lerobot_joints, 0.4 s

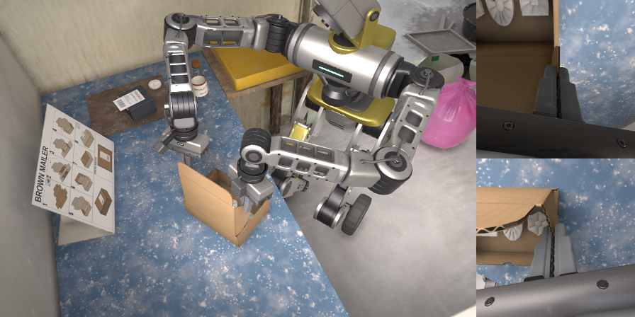R joints 109 40 -106 90 97 -78 35, 526 -193 171, 19 3 -98, 23 -97 2, 2. L joints 90 10 -76 74 -103 96 48, 529 8 170, 19 -3 -98, 24 97 2, 1. Torso joints 255. Base. Camera 887 305 975, -46 -40 -79, -60 80 -5
{"right_j1.pos": 109.3, "right_j2.pos": 40.1, "right_j3.pos": -105.6, "right_j4.pos": 90.3, "right_j5.pos": 97.4, "right_j6.pos": -78.4, "right_j7.pos": 35.1, "right_grip.pos": 1, "left_j1.pos": 89.5, "left_j2.pos": 10.3, "left_j3.pos": -76.5, "left_j4.pos": 74.2, "left_j5.pos": -103.2, "left_j6.pos": 96.4, "left_j7.pos": 47.7, "left_grip.pos": 1, "t1.pos": 255.0, "forward.pos": 0.0, "left.pos": 0.0, "turn_left.pos": 0.0}

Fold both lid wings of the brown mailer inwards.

{"right_j1.pos": 111.7, "right_j2.pos": 46.1, "right_j3.pos": -110.0, "right_j4.pos": 111.7, "right_j5.pos": 78.2, "right_j6.pos": -70.4, "right_j7.pos": 70.2, "right_grip.pos": 0, "left_j1.pos": 87.9, "left_j2.pos": 13.4, "left_j3.pos": -81.3, "left_j4.pos": 94.1, "left_j5.pos": -117.3, "left_j6.pos": 94.1, "left_j7.pos": 79.4, "left_grip.pos": 0, "t1.pos": 254.3, "forward.pos": 0.0, "left.pos": 0.0, "turn_left.pos": 0.0}
